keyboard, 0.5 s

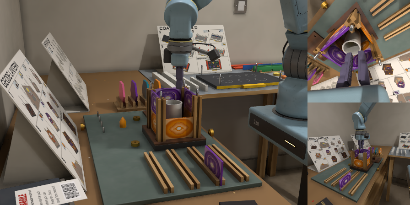R 70 218 902, 0 100 0, -16 0 -99, 12. Base. Camera 406, 0 29 96, 100 0 0

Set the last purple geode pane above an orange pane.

> d30 f19 s105 e33
